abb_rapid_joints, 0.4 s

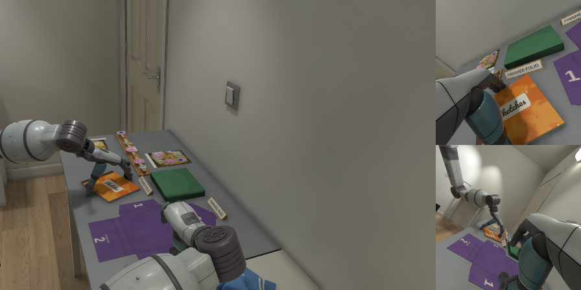R joints 61 35 -22 78 112 -84 -74, 739 -193 127, 0 58 -82, 0 82 58, 39, tips 22 17 145, 22 100 146, 8 54 93. L joints 44 41 -29 114 14 -87 58, 691 288 10, 2 1 -100, -92 -39 -2, 119, tips 22 27 144, 30 -143 146, 6 -143 147. Torso joints 464. Base. Camera 462 -886 713, 45 80 -40, 89 -45 9
T_ROB_R: MoveAbsJ [61.1,34.8,-22.1,78.1,112.0,-84.1,-73.9], vmax, fine, tool0;
T_ROB_R: g_MoveTo 39.4;
T_ROB_R: Set_thumb [21.7,17.2,144.7];
T_ROB_R: Set_index [22.4,99.6,146.2];
T_ROB_R: Set_middle [8.3,54.3,92.8];
T_ROB_L: MoveAbsJ [44.5,40.8,-29.1,113.9,14.0,-86.8,57.9], vmax, fine, tool0;
T_ROB_L: g_MoveTo 119.0;
T_ROB_L: Set_thumb [21.6,26.8,144.5];
T_ROB_L: Set_index [29.9,-142.5,146.2];
T_ROB_L: Set_middle [5.8,-142.6,146.7];
Set_torso [464.2];
Set_base [0.0,0.0,0.0];

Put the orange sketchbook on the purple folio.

T_ROB_R: MoveAbsJ [61.1,34.9,-22.1,78.2,112.0,-84.1,-73.9], vmax, fine, tool0;
T_ROB_R: g_MoveTo 39.7;
T_ROB_R: Set_thumb [22.5,16.9,144.7];
T_ROB_R: Set_index [22.0,100.1,146.4];
T_ROB_R: Set_middle [8.3,54.3,92.3];
T_ROB_L: MoveAbsJ [45.9,40.5,-30.2,114.2,13.2,-89.5,57.1], vmax, fine, tool0;
T_ROB_L: Set_thumb [21.5,20.8,147.5];
T_ROB_L: Set_index [29.8,-134.6,150.8];
T_ROB_L: Set_middle [5.9,-137.4,150.2];
Set_base [0.2,0.0,0.0];
